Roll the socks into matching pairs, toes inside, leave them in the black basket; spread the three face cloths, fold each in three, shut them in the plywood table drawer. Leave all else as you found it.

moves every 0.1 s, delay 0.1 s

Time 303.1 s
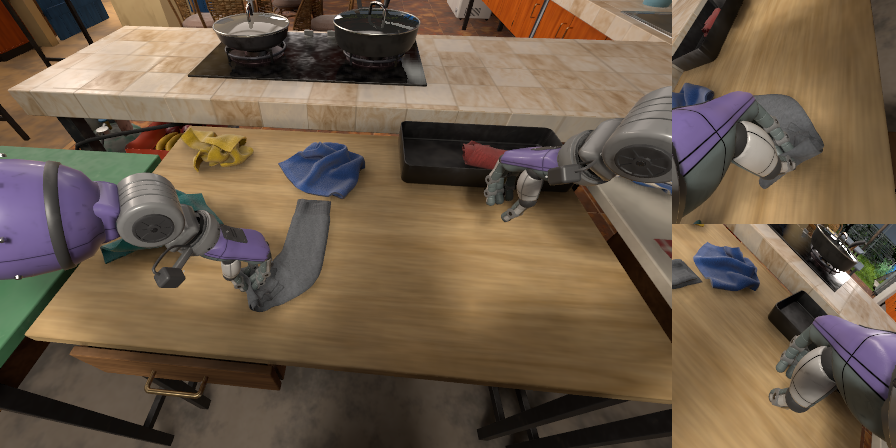C549 R566588339500600500480500598022t515528624i521565625m504565625r487566622e617531256 L458616319484598491414482452004t515462625i521443625m504443625r487449622e387536274 E500549

L502498502497500506500i500503499
L501499501
L501500500499500501500t500496499
Li500502500
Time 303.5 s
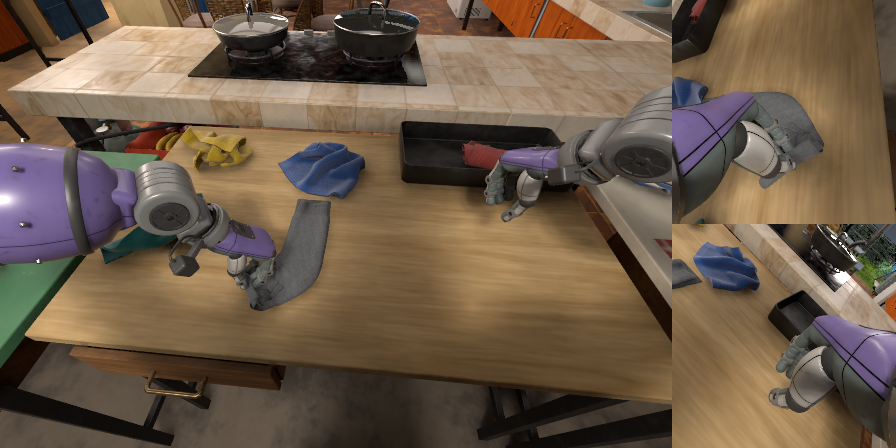C549 R566588339500600500480500598022t515528624i521565625m504565625r487566622e617531256 L459615319478597488416474453004t515462625i521443625m504443625r487449622e390535279 E500549

Lt500497499
Lm500501500
L500499500499500503500r500501500
L501498501497499506500t500497499
L503498502497499506500
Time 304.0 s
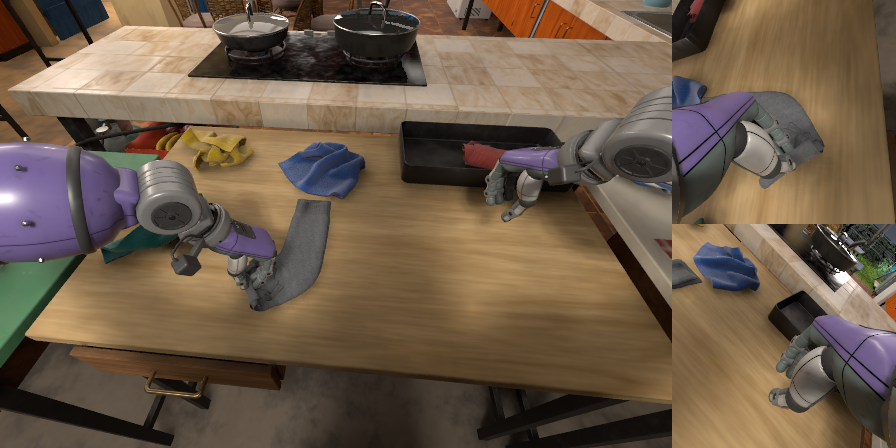C549 R566588339500600500480500598022t515528624i521565625m504565625r487566622e617531256 L459615319476596487416472453004t515462625i521443626m504443626r487449622e391535280 E500549

L503498502497500506500
L503499501496500507500
L503499501496499507500
L503499502496499506500e512494511
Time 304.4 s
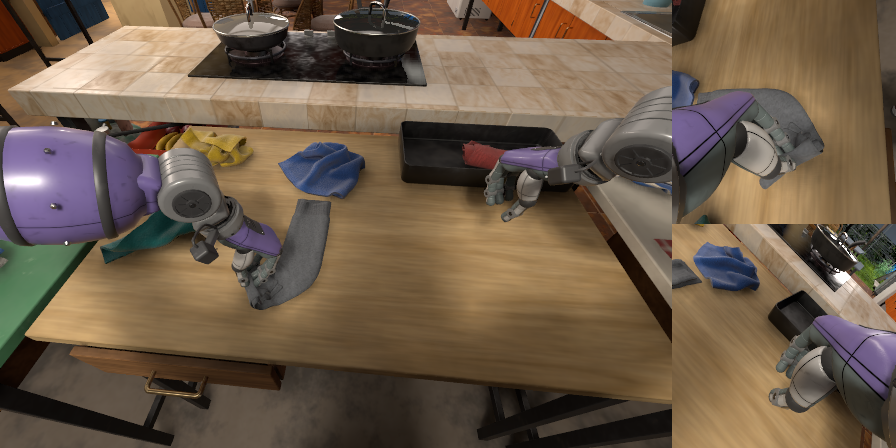C549 R566588339501600500480500598022t515528624i521565625m504565625r487566622e617531256 L459614320467592481420462454004t515462625i521444626m504443626r487449622e396534284 E500549

L502500502497499506500
L503500501496499506500
L503500502496498506500
L503500503497498506500
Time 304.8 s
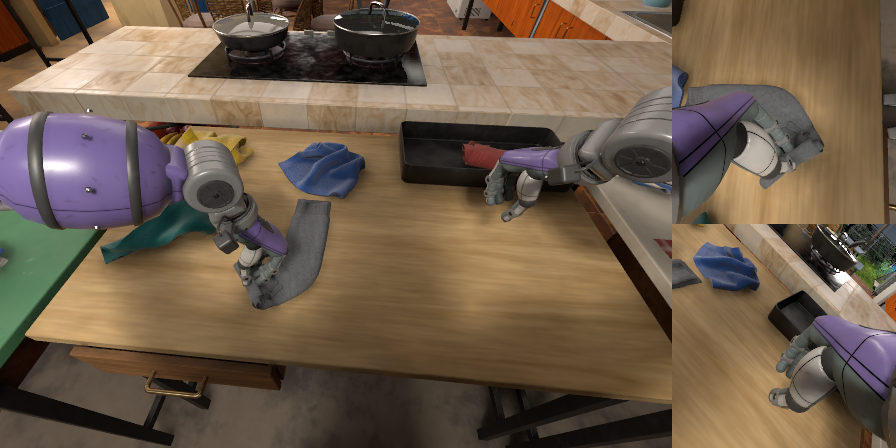C549 R566588339501600500480500598022t515528624i521565625m504565625r487566622e617531256 L460614320458587474425451455004t515462625i521444626m504443626r487449622e403532290 E500549

L502500502497499506500
L503500502496499506500
L503500502496498505500
L504501502497498505500
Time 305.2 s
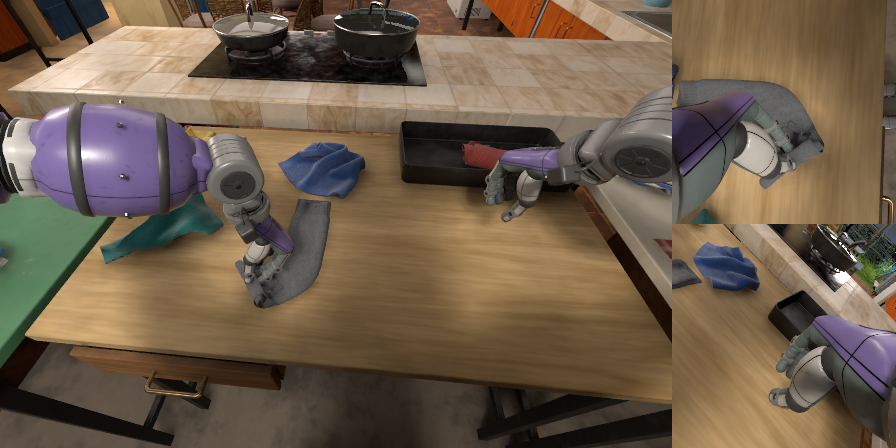C549 R566588339501600500480500598022t515528624i521565625m504565625r487566622e617531256 L461614321452582470431443456004t515462625i521444626m504443626r487449622e407532293 E500549

L504501503497499506500
L504500503497499506500
L504500503497498505500t500498499
L504501503497498505500
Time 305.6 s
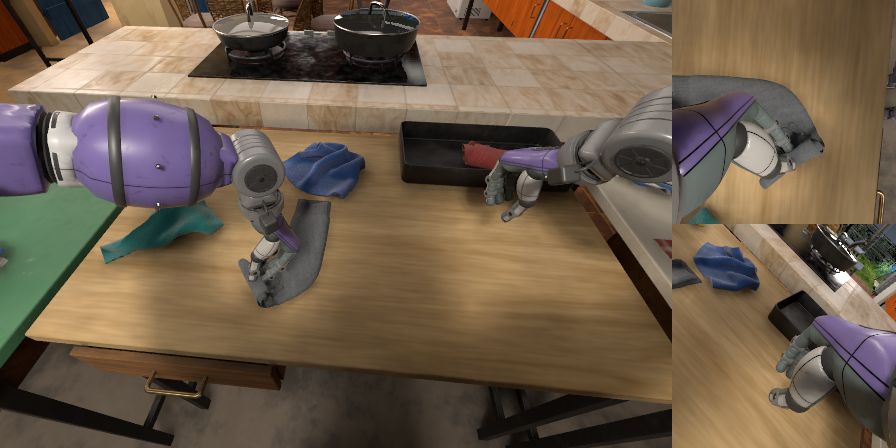C549 R566588339501600500480500598022t515528624i521565625m504565625r487566622e617531256 L463614322446576464437435458004t515462625i521444626m504443626r487449622e413532297 E500549

L504501503497499504500
L505500503497499504500
L506500503497498504500
L507502504498497503500
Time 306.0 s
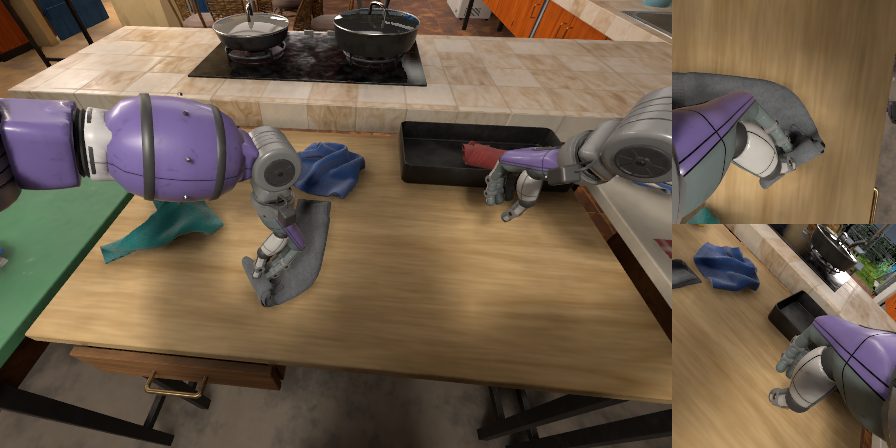C549 R566588339501600500480500598022t515528624i521565625m504565625r487566622e617531256 L464614323442570460442429460004t515463624i521444626m504443626r487449622e419533299 E500549

L507503506498496503500
L508504506498496503500
L510504507499496502500
L510504507499496502500
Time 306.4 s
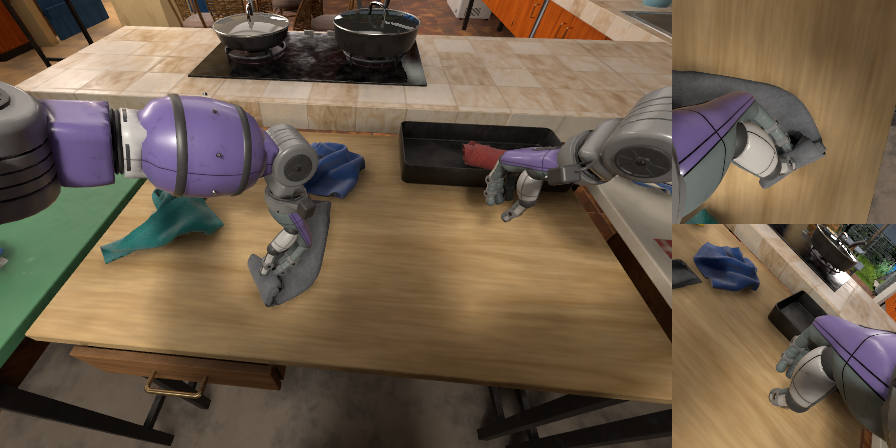C549 R566588339501600500480500598022t515528624i521565625m504565625r487566622e617531256 L468615325441566454448425459004t515463624i521444626m504443626r487449622e426535302 E500549

L509505505499497502500
L508506505499498501500e515503503
L507506505499498501500
L507506505499498501500
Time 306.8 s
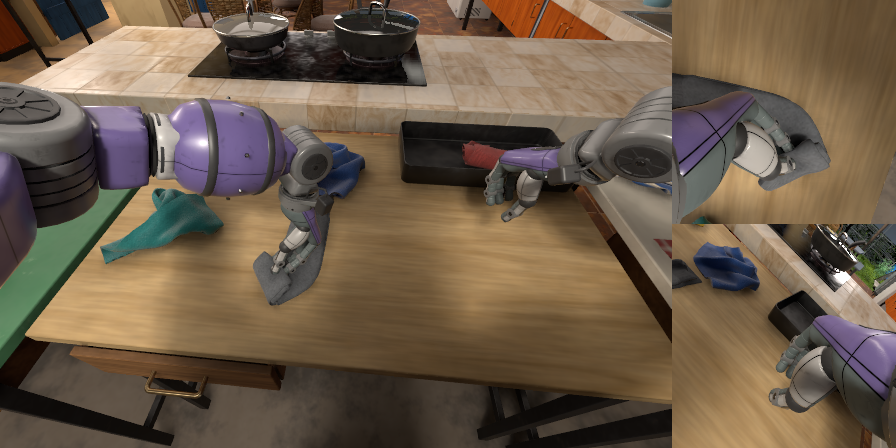C549 R566588339501600500480500598022t515528624i521565625m504565625r487566622e617531256 L471617327441564450452423458004t515463624i521444626m504443626r487449622e433537303 E500549

L507506504499498501500
L504504503
hold
L500500500
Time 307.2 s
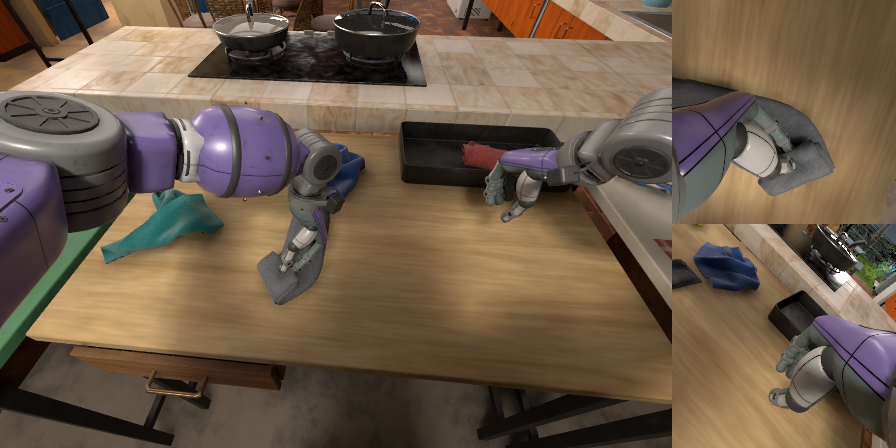C549 R566589339500600500480500598022t515528624i521565625m504565625r487566622e617531256 L474619329442562447454422458004t515463624i521444626m504443625r487449622e438539304 E500549

hold
hold
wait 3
L500500500505500494500
L500499500510500489500t500501500i500498500m500497500r500495500
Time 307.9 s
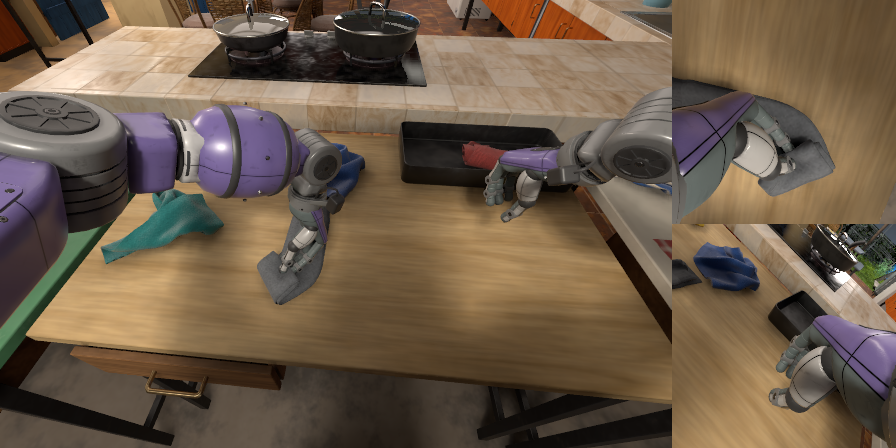C549 R566589339500600500480500598022t515528624i521565625m504565625r487566622e617531256 L474619329442563448453422457004t515463624i521444626m504443625r487449622e437539304 E500549

L499498500512500486500t500508500i500492500m500492500r500488500
L500499500512500486500t500512500i500488500m500488500r500485500
L500500500512500486500t500511500i500490500r501491499
L500499501513500486500i500494500m500493500r500491500
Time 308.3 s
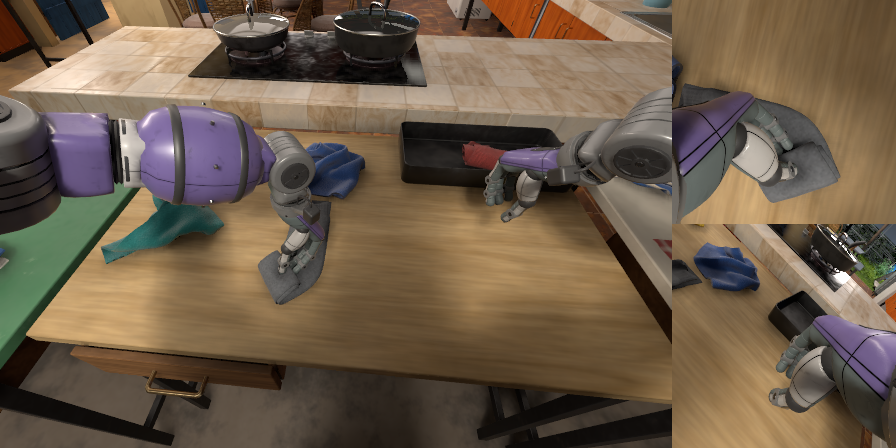C549 R566589339500600500480500598022t515528624i521565625m504565625r487566622e617531256 L475620330457582461439442445022t515471624i521435626m504435625r487437622e424537301 E500549

L500499500513500486500i500497500m500496500e470497487
L500499500512500487500i500498500m500497500r500496500
L500498500510500488500m500499500
L501499500508499489500m500501500
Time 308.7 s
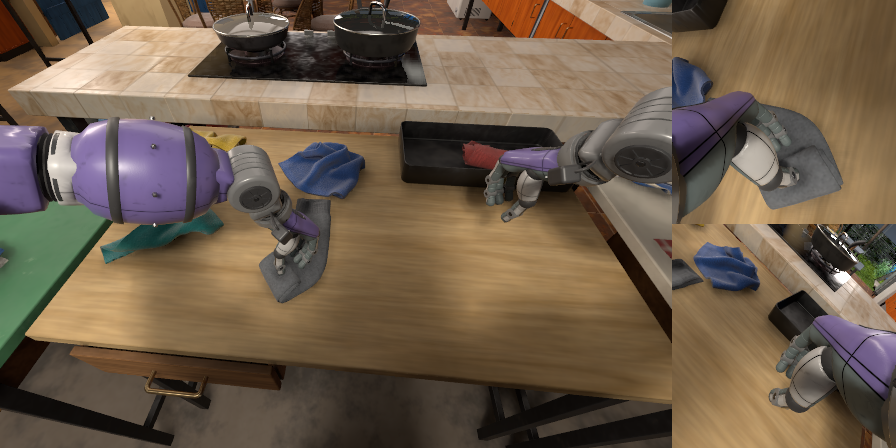C549 R566588339500600500480500598022t515528624i521565625m504565625r487566622e617531256 L476619331475594479430467437031t515476624i521431626m504429625r487430622e411536295 E500549

L500500500506499493500
L499500500503500497500
L500500500502500498500
L500501500
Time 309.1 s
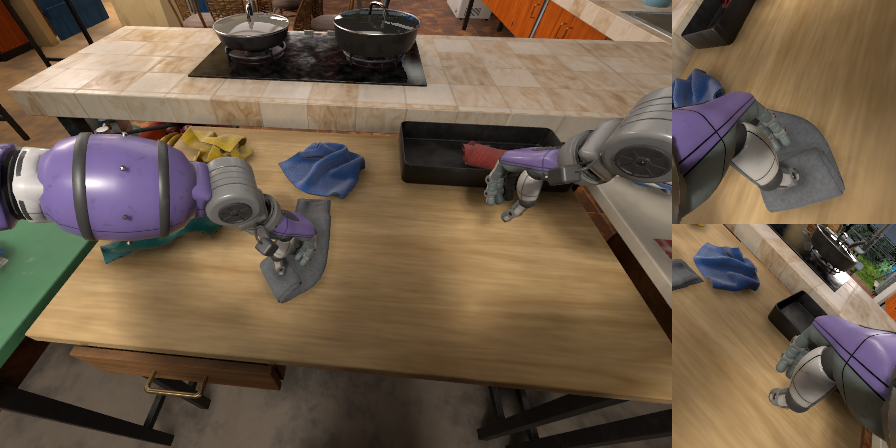C549 R566588339500600500480500598022t515528624i521565625m504565625r487566622e617531256 L476619331484598486428479434031t515476624i521430626m504430625r488430622e404538291 E500549

L499501499501500499500
Lt501499500
L500500500
hold
hold
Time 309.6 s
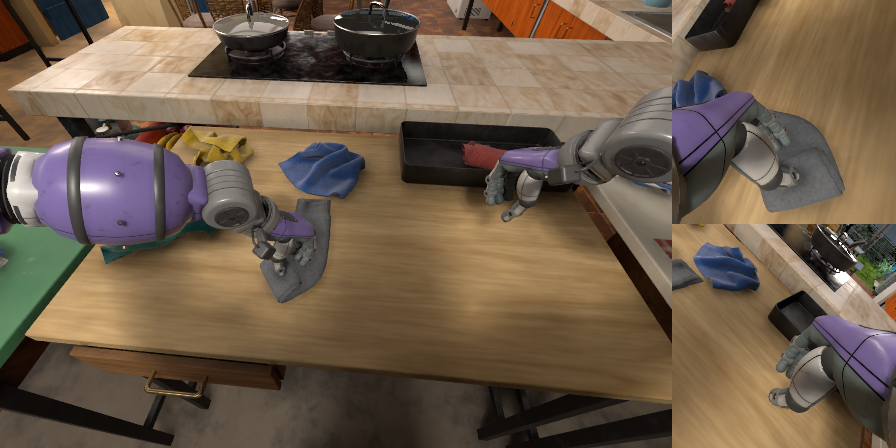C549 R566588339500600500480500598022t515528624i521565625m504565625r487566622e617531256 L476619331485598487428481434030t515476624i521430626m504430625r488430622e403538290 E500549

L499500500504500495500
L499499499508500491500
L498498498510501489500
L498497498510501488500
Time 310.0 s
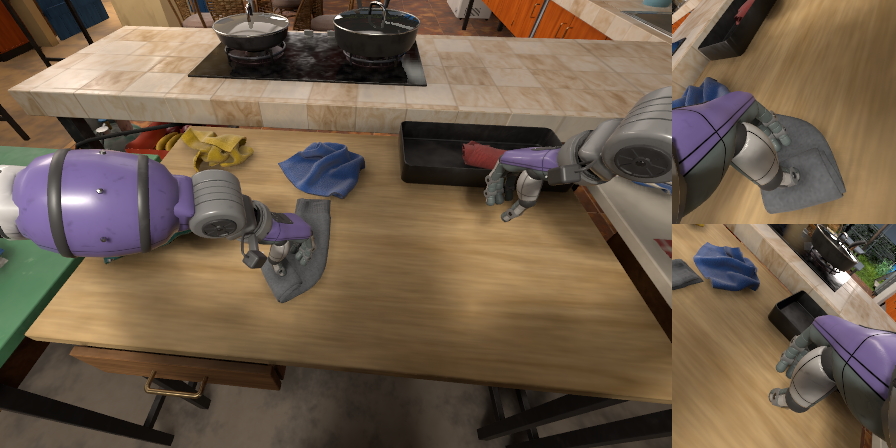C549 R566588339500600500480500598022t515528624i521565625m504565625r487566622e617531256 L476618331496600497426495433030t515476625i521430626m504430625r488430622e398541285 E500549

L498498498510500488500
L498499497510500489500
L498499498510500489500
L498499498510500488500
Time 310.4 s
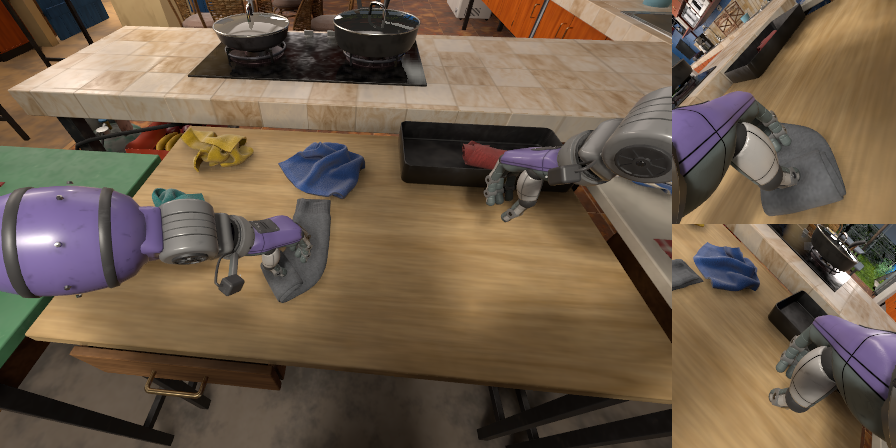C549 R566588339500600500480500598022t515528624i521565625m504565625r487566622e617531256 L476617330511599510426515434030t515476625i521430626m504430625r488430622e392545278 E500549

L497499498511500488500
L497499497511500489500t500500499
L497500497510500488500
L498500498509499489500
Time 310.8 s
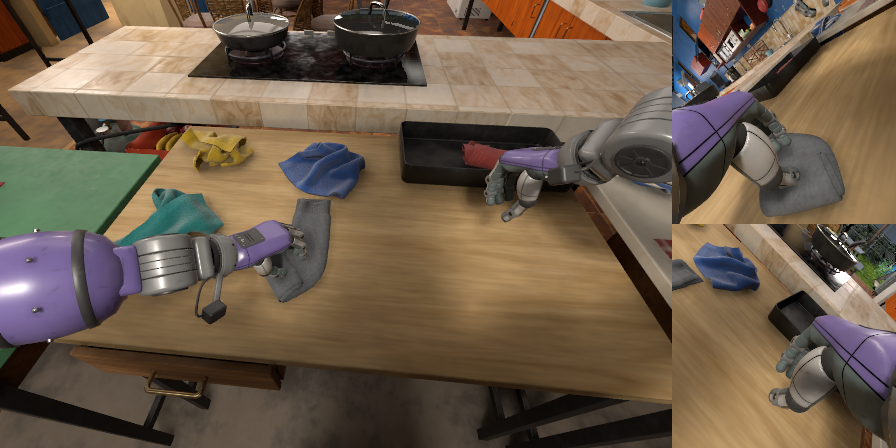C549 R566588339500600500480500598022t515528624i521565625m504565625r487566622e617531256 L475616330528593525431538438030t515475624i521430626m504430625r488430622e386554267 E500549

L498501499506499493500t500501500
L499501500
Lt500501501
hold
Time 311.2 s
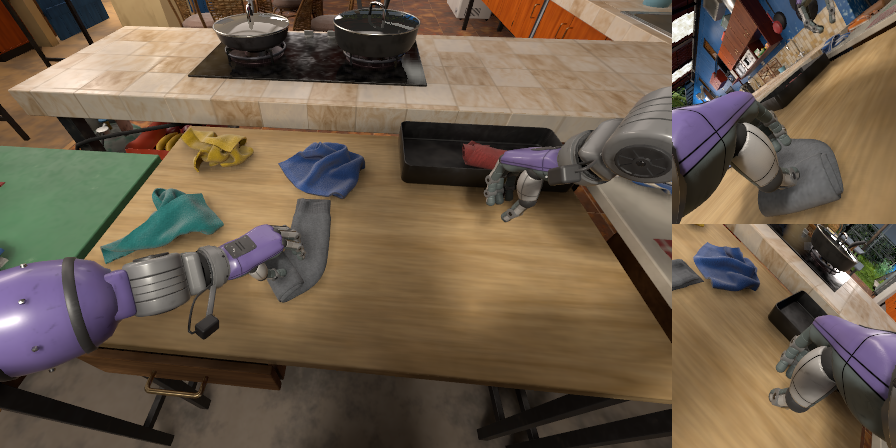C549 R566588339500600500480500598022t515528624i521565625m504565625r487566622e617531256 L475616330535588532435548441030t515475624i521430626m504430625r488430622e385561259 E500549

hold
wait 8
L500501500498500503500t500496500i500506500m500505500r500505500
L500502500496500505500t500490500i500511500m500510500r500511500
L500502500495500506500t500489500i500512500m500512500r500512500
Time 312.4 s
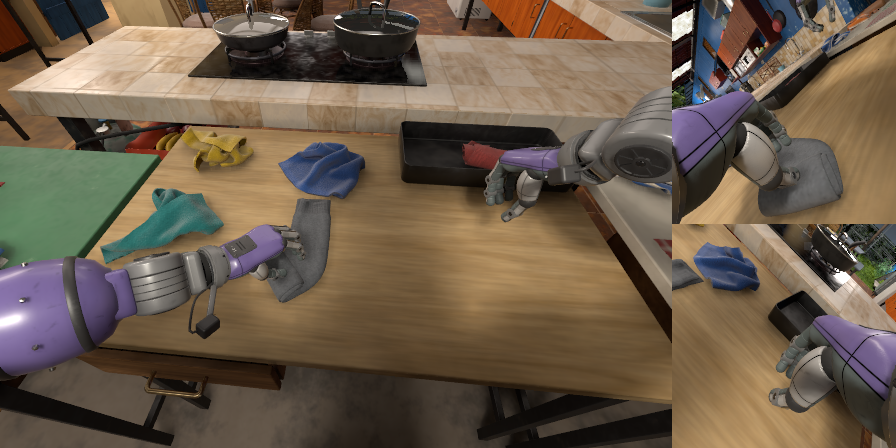C549 R566588339500600500480500598022t515528624i521565625m504565625r487566622e617531256 L475616330534589531434546440028t515475624i521432626m504432625r488431622e385560261 E500549

L500503499495500506500t500496499i500503499m500501500r500506500
L499502499495500506500t499500500i500503500m500501500
L499502499495500506500t500499500i500501500r500502500e503484515
L499501500495500506500t500496499i500504499m500504499r500505500
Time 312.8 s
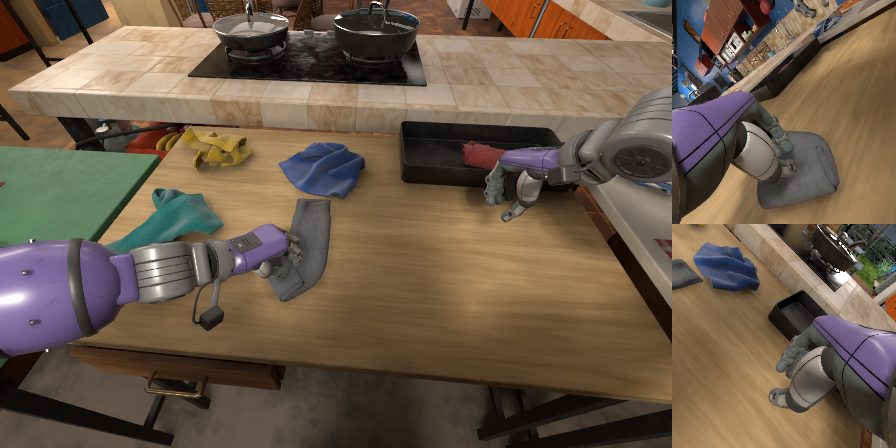C549 R566588339501600500480500598022t515528624i521565625m504565625r487566622e617531256 L474618329525594523430534437011t515466624i521441626m504439625r488441622e386553268 E500549

L499501500494500506500t501491497i499507497m500504498r500505500
L499501499494500506500t501489496i499508497m500505498r500504500
L499501499495500505500
L499501500497500503500m500502500
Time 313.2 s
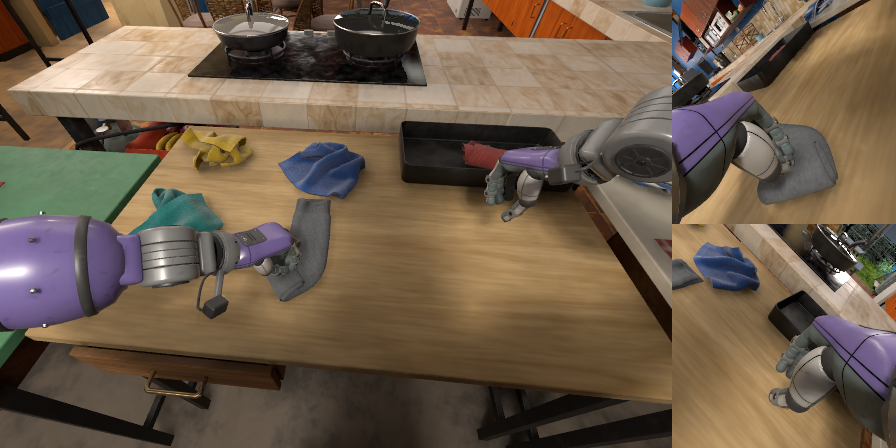C549 R566588339500600500480500598022t515528624i521565625m504565625r487566622e617531256 L473618328516597515428522434000t515458621i520447624m504445623r488447622e388547273 E500549

hold
Lr500501500
Lt501495499m500501500
L501500500499500501500
L501500500496502505500i500505499r500501500
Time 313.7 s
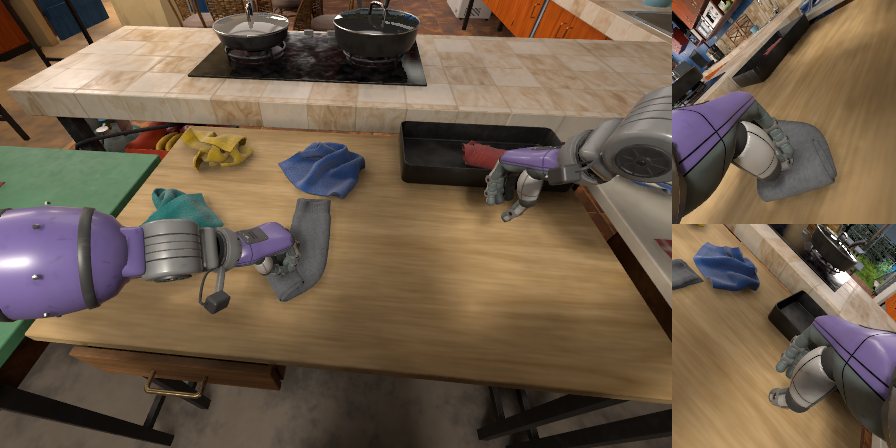C549 R566588339500600500480500598022t515528624i521565625m504565625r487566622e617531256 L473618328515598513427520434000t515457621i520447624m504446624r487448622e388547273 E500549

L500499501492503509500t501495498m500501500
L500499501490503512500t501496499r500502500
L501499501489503512500t501498500i500504499
L500499501489503512500t500500501i500502500m500499501
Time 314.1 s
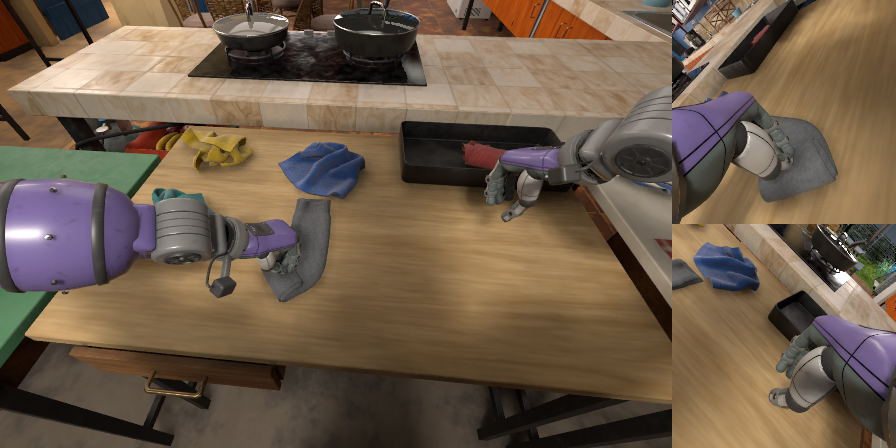C549 R566588339501600500480500598022t515528624i521565625m504565625r487566622e617531256 L473618328503600503424505435000t515457622i521447625m504447624r487449622e392540280 E500549

L500500501490503513500t500501501
L501500500490503513500t500501501r500502500
L501500500490503512500t500501500e524487518
L501500501491503513500t500501500i500501500
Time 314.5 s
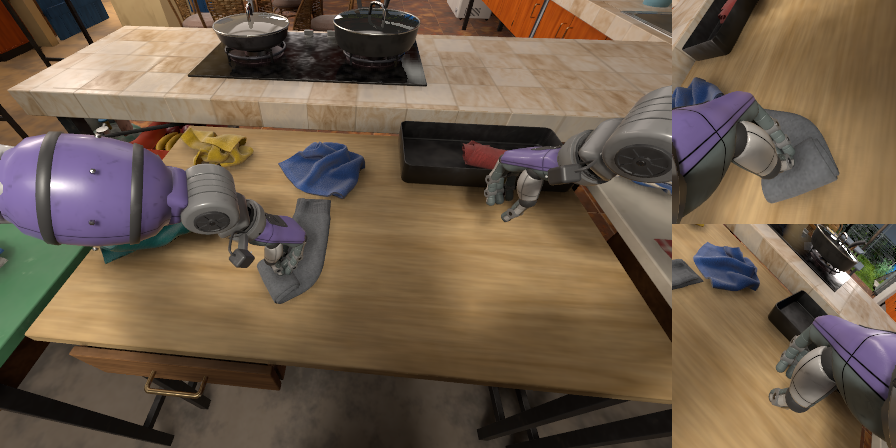C549 R566588339501600500480500598022t515528624i521565625m504565625r487566622e617531256 L472618328484598488422480440000t515459624i521447625m504446625r487450622e401532289 E500549

L501500501492503512500
L501500500495502507500
Lt500501501
L500500500
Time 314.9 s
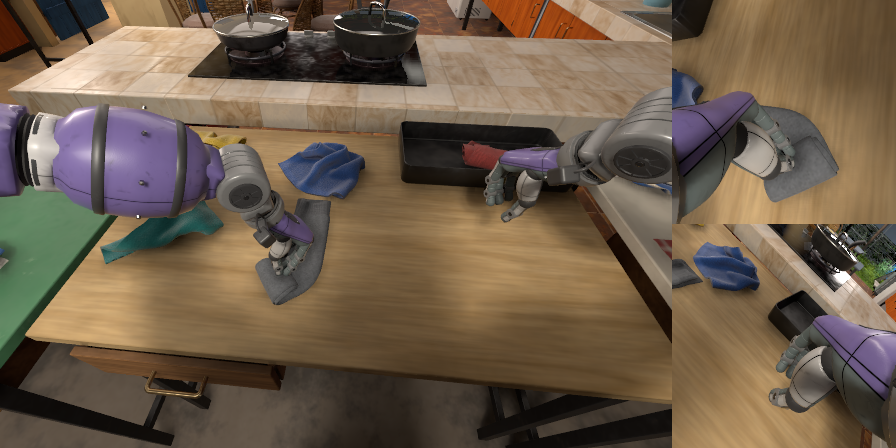C549 R566589339500600500480500598022t515528624i521565625m504565625r487566622e617531256 L472618327468592478425461447000t515460624i521448625m504446625r487452622e410529295 E500549

L500500500500500500500
Lm500501501r500501500
hold
hold
Lt501499500i500501500m500501500
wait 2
Li500502500
Lm500501500
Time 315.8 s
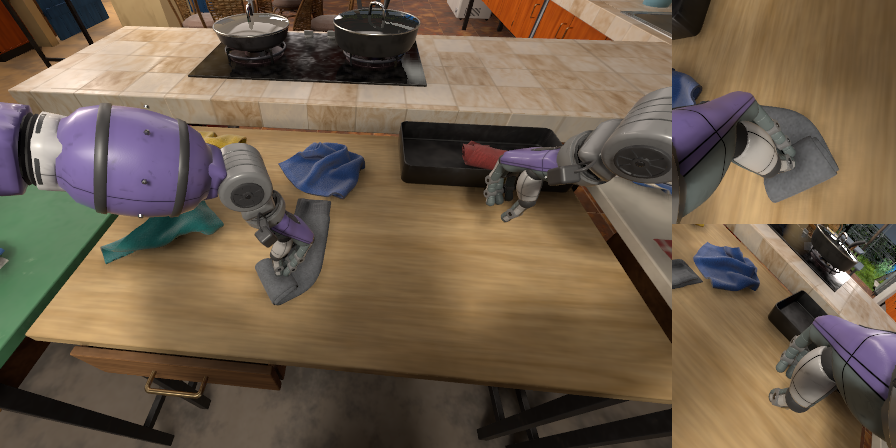C549 R566588339500600500480500598022t515528624i521565625m504565625r487566622e617531256 L472618328468592478425461447000t515461625i521448625m504448625r487452622e411529295 E500549

Lt500499500
Lt500498500
Lt500499500
L499500500500500499500t500505500i500494501m500493501r499492501
L498500499501500498500t500514500i500484501m500486500r499481501
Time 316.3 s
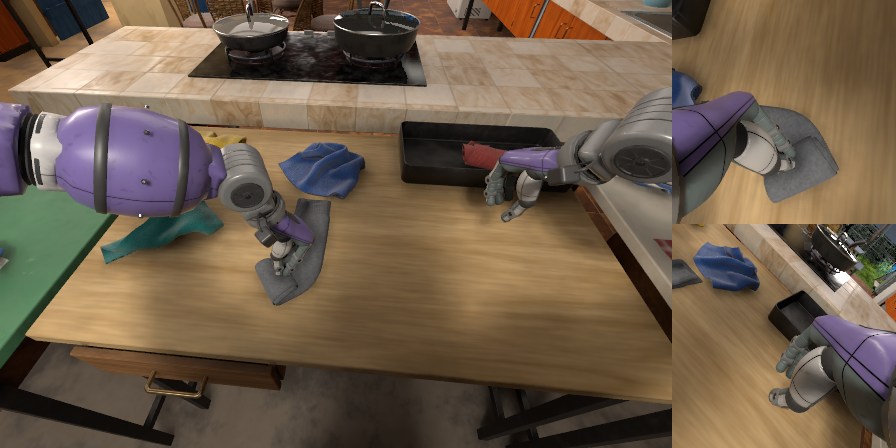C549 R566588339500600500480500598022t515528624i521565625m504565625r487566622e617531256 L472618328469592478425462447000t515461625i521448626m504447626r487451622e410529295 E500549

L498499498501500498500t500518500i500480501m500483500r500479500
L497499498501500498500t500516499i500484499m500485499
L497499498t500508500i500491499r501491499
L498500498501500498500t500503500r500495499
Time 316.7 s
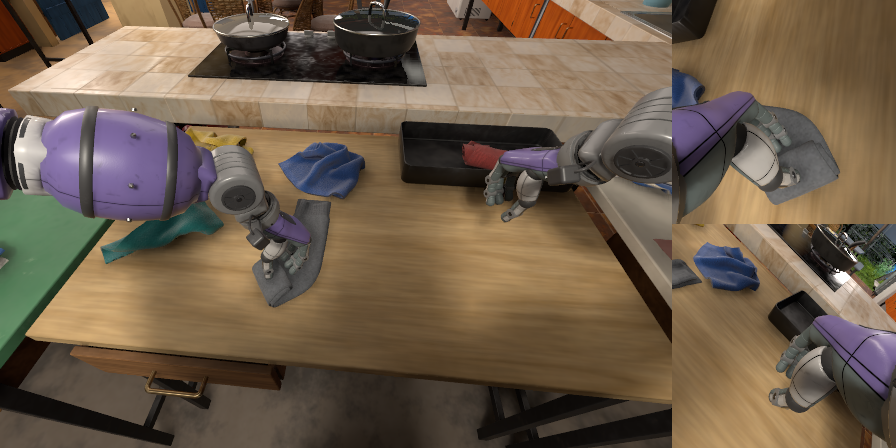C549 R566588339500600500480500598022t515528624i521565625m504565625r487566622e617531256 L471618327471593479424464446035t515479624i521429626m504429625r487431622e408530294 E500549

L498499499502500498500
L497499498r500498500
L497499498501500498500
L498500498501500498500
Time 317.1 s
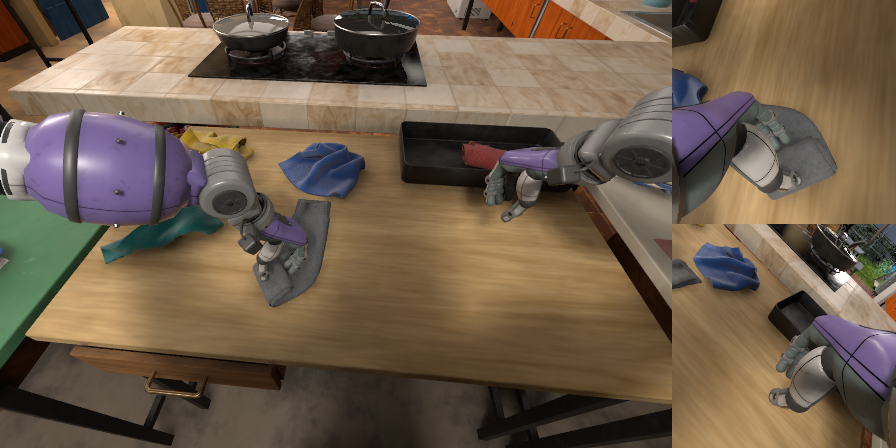C549 R566588339500600500480500598022t515528624i521565625m504565625r487566622e617531256 L470618326473594481423467446039t515480625i521427626m504427625r487426622e406530292 E500549

L498500498501500498500
L497500498501500498500
L497499498501500498500
L498499499501500499500
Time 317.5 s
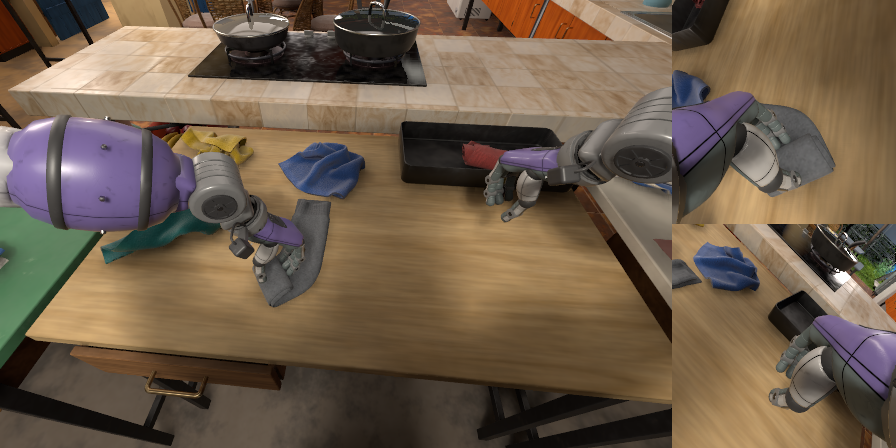C549 R566588339500600500480500598022t515528624i521565625m504565625r487566622e617531256 L469617325476596483422471445039t515480625i521427626m504427625r487426622e403530291 E500549

L499500500501500499500
hold
hold
L499501498503500496500
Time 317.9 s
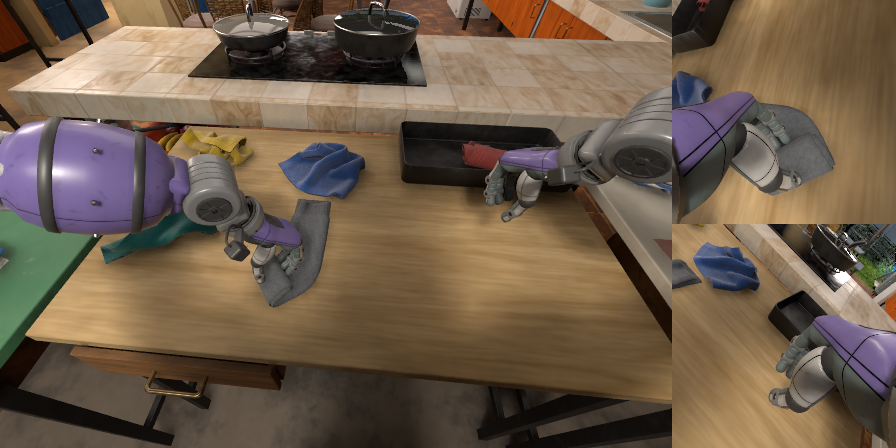C549 R566588339500600500480500598022t515528624i521565625m504565625r487566622e617531256 L469617325478596484421472445039t515480625i521427626m504427625r487426622e402530290 E500549

L497502497507499492500
L496503498508499490500
L497503498507500489500
L498504498507500489500
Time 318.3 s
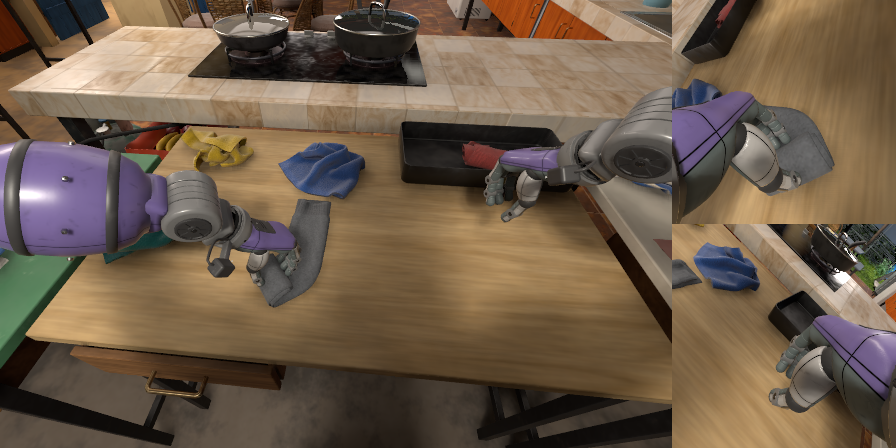C549 R566588339500600500480500598022t515528624i521565625m504565625r487566622e617531256 L468618325489599493419487442039t515480625i521427626m504427625r487426622e396533285 E500549

L498504499508500490500
L498504499508500490500
L498504499507500489500
L498504499507500489500
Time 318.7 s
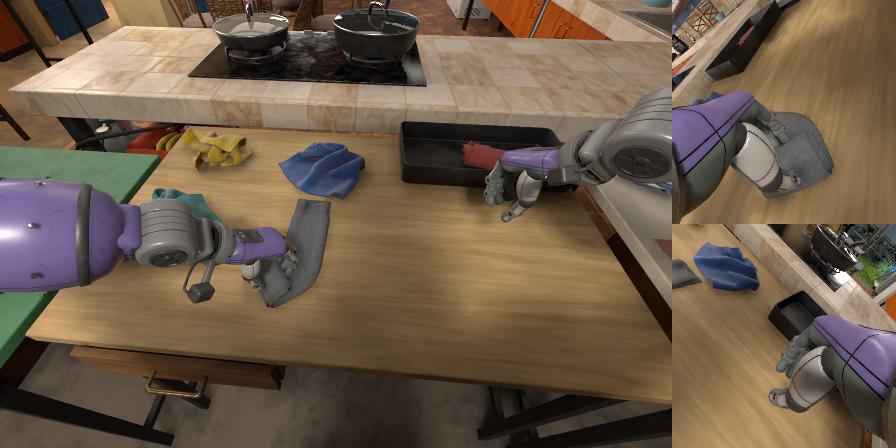C549 R566588339500600500480500598022t515528624i521565625m504565625r487566622e617531256 L468620325505600504419507442039t515480625i521427626m504427625r487426622e389538278 E500549

L498504499507500490500t501499499
L499504499505500494500
hold
hold
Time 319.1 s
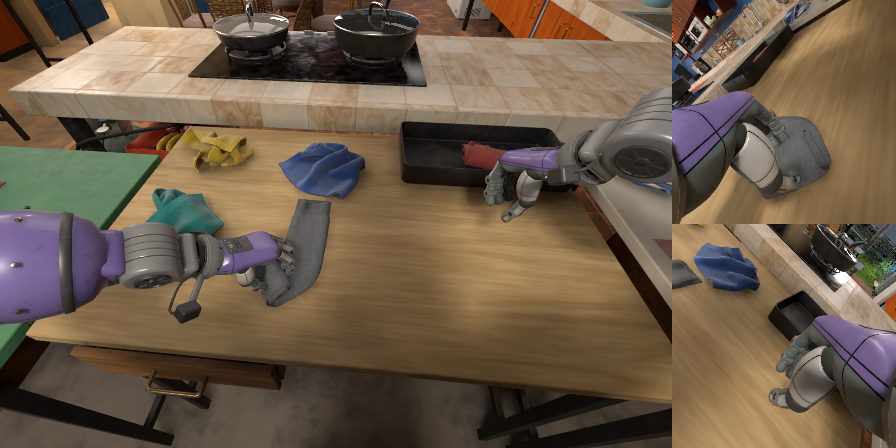C549 R566588339500600500480500598022t515528624i521565625m504565625r487566622e617531256 L468621325517598512420521443037t515479624i521427626m504427625r487426622e385543271 E500549

Lt501501501
L500502500500500499500t501504501i500497499m500497500r500497500
L500500500502500496500t501505501
L500499500503500494500t501505501i500498500
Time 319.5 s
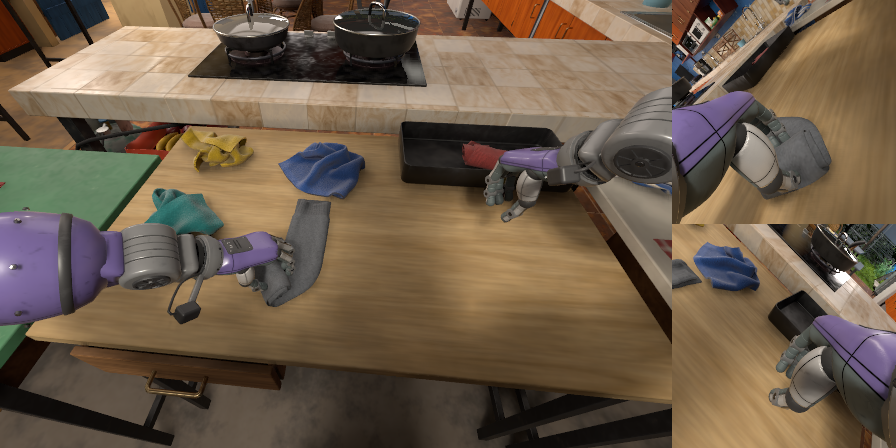C549 R566588339500600500480500598022t515528624i521565625m504565625r487566622e617531256 L468620325518598513421522443040t515480624i521425625m504425625r487425622e385543271 E500549

L500499499505500492500t501505500
L499499499506500491500t501504500
L498499499506500491500
L498499499506500491500t501502501
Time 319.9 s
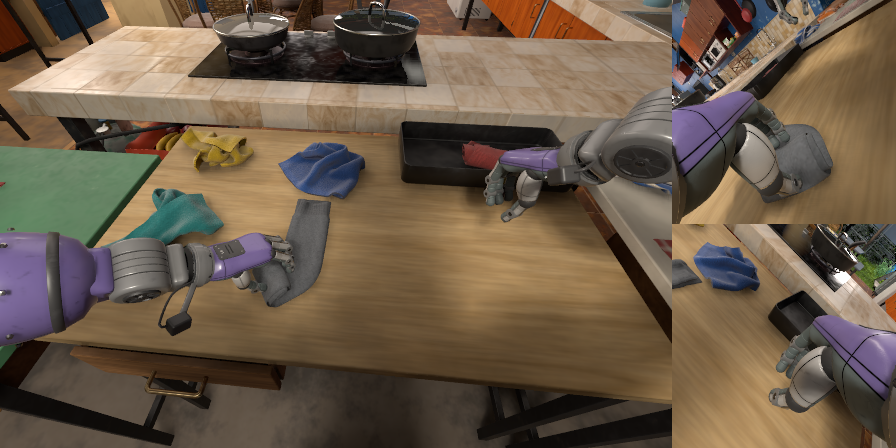C549 R566588339500600500480500598022t515528624i521565625m504565625r487566622e617531256 L468619324529593520424536446045t515484624i521424626m504424625r487423622e383547265 E500549

L498500499506500491500t501501501
L497500499506500491500
L498500498506500491500t501500500
L498501499506499492500
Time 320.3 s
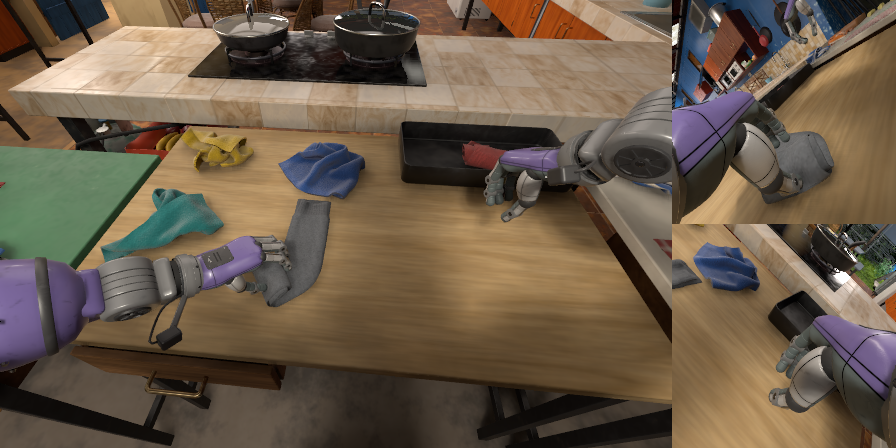C549 R566588339500600500480500598022t515528624i521565625m504565625r487566622e617531256 L468618324541587528429550450045t515484625i521424626m504424625r487423622e381553259 E500549

L498501500504499495500
Lt500501500
Lt500501500
hold
hold
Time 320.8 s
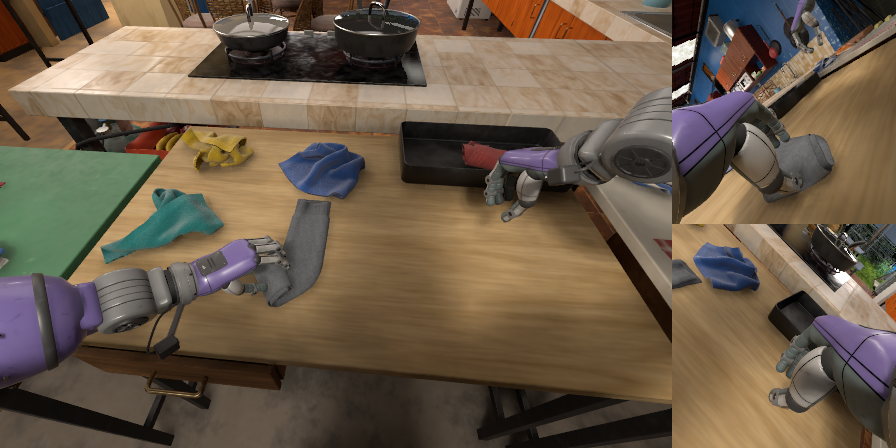C549 R566588339500600500480500598022t515528624i521565625m504565625r487566622e617531256 L467618324546583533433556452044t516483624i521424626m504424625r487423622e380556255 E500549

hold
Lt499501500
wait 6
L500500500501500499500t499499500i500503500m500502500r500503500
L499500499502500498500t500493500i500505500m500507500r500508500
L497501498502500497500t500490500i500505500m500510500r500505500
L497501499502500497500t500496500i500506500m500504500r500505500
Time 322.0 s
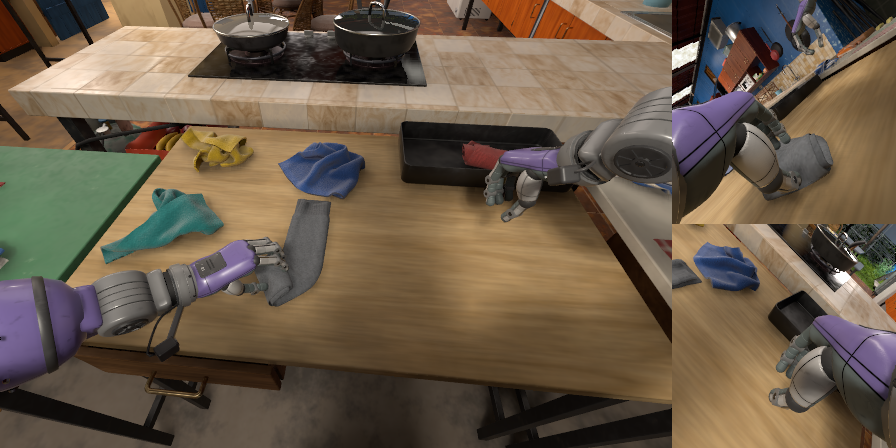C549 R566588339500600500480500598022t515528624i521565625m504565625r487566622e617531256 L467618324548581534434558453036t515479624i521428626m504428625r487428622e380557254 E500549

L497501499502500497500t500496500i500506500m500504500r500504500
L498501498502500497500t500498499i500502499m500501500r500507500
L498502498502500497500t500491498i500504499m500503500r500506500
L498502498t501487497i500506498m500504499r500505500
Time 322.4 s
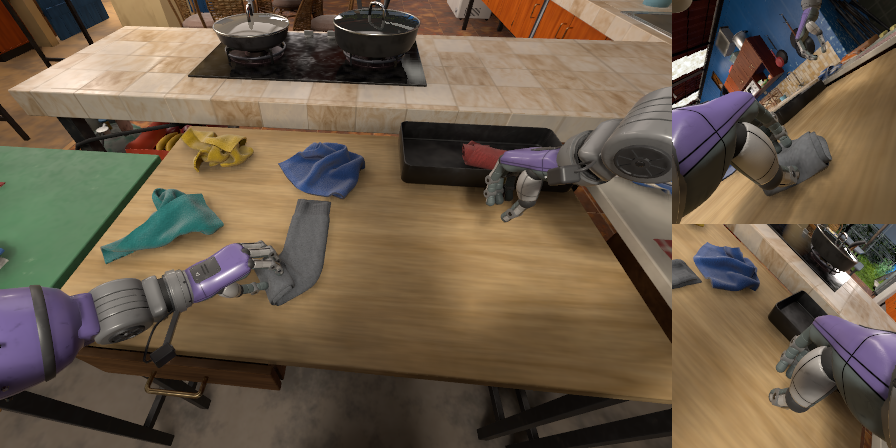C549 R566588339500600500480500598022t515528624i521565625m504565625r487566622e617531256 L466618323551578536437563455025t515473624i521433625m504433625r487435622e380558252 E500549

L498501499501500499500t501488497i500507499m500504499
Lt501492498m500504499r500502500
L500500500r500502500
Lt500501501i500501500r500502500
Lt499503501i500500501r500503500
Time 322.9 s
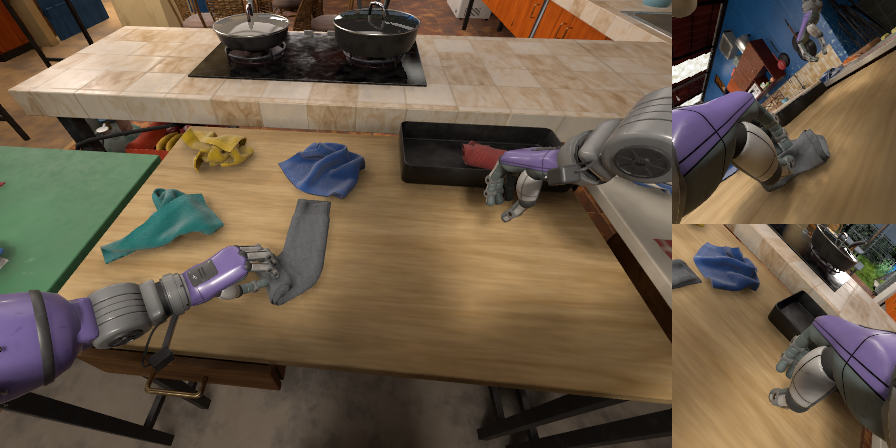C549 R566588339500600500480500598022t515528624i521565625m504565625r487566622e617531256 L465619323552577537438564455008t516462622i521439624m504438624r487439622e380559252 E500549

Lt499504502i500499501m500500501
Lt499504501
Lr500502500
Lt500501501m500501500
Lt500501501
hold
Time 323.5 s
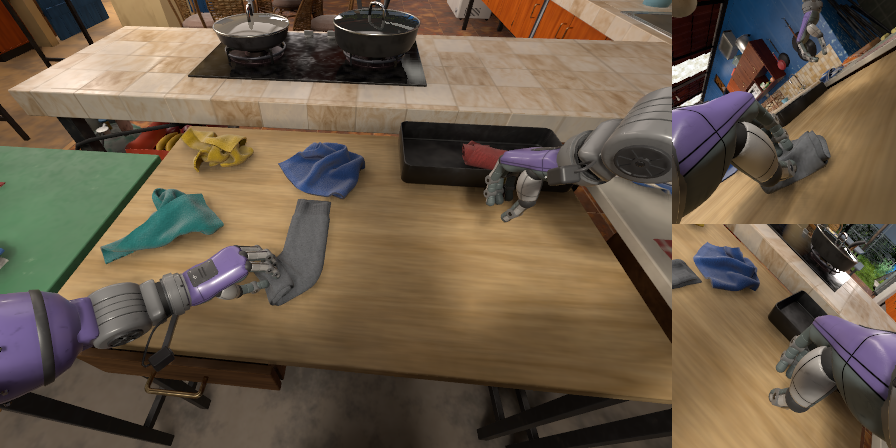C549 R566588339500600500480500598022t515528624i521565625m504565625r487566622e617531256 L465619323552577537438564455013t515466624i521438625m504439625r487443622e380559252 E500549

Lr500501500
L500500500498500502500
L501500500495501507500
L501500501493501511500
L502499501492500512500
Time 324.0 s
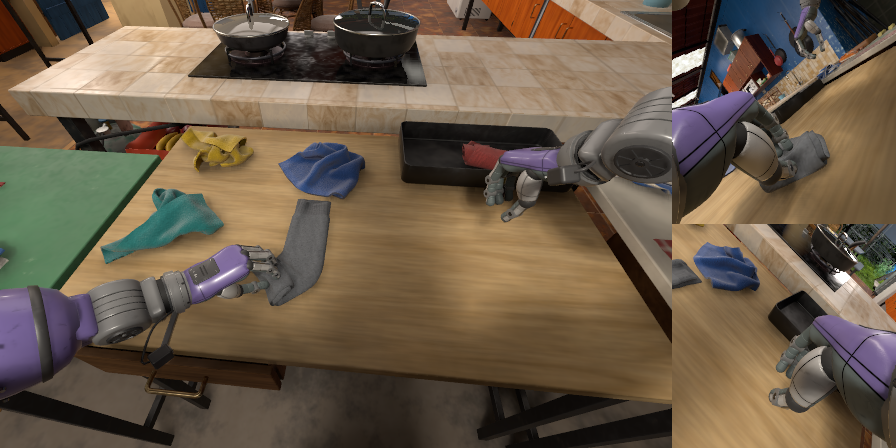C549 R566588339500600500480500598022t515528624i521565625m504565625r487566622e617531256 L465619323549580534434560454013t515467624i521438625m504439625r487444622e380557253 E500549

L502500501491500512500
L501500501491500512500
L501500501491500512500
L502500501491500512500
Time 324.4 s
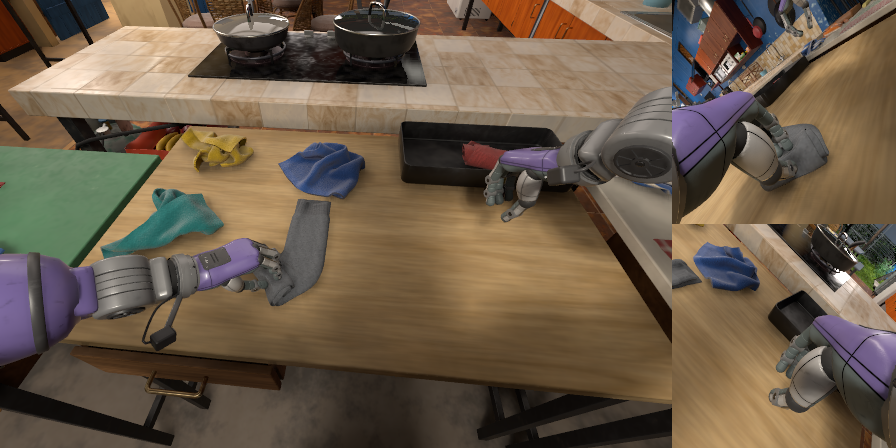C549 R566588339501600500480500598022t515528624i521565625m504565625r487566622e617531256 L465619323533591523425541447013t515467624i521438625m504439625r487444622e380548260 E500549

L502500501491500513500
L502500501491500513500
L502500502491500512500
L502500502491500512500
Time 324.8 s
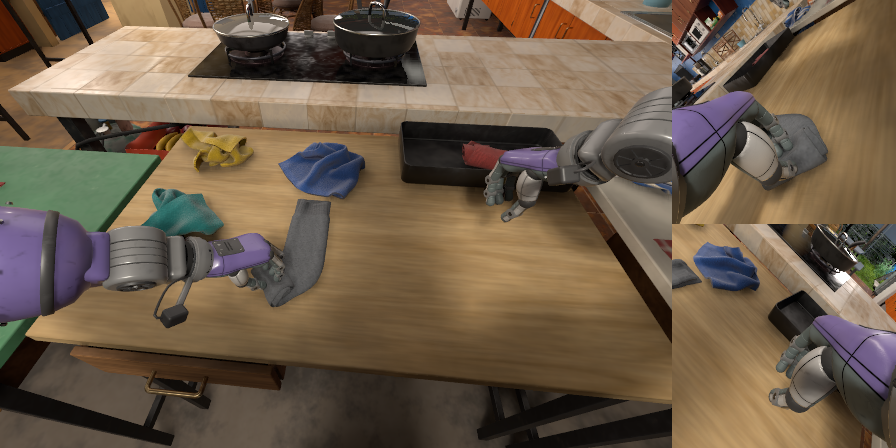C549 R566588339501600500480500598022t515528624i521565625m504565625r487566622e617531256 L466619323515598510420519443014t515467624i521438625m504439625r487444622e385537272 E500549

L502500502491500513500e517485521
L502499502492500513500
L502499501493500510500e512493513
L501500501496500505500
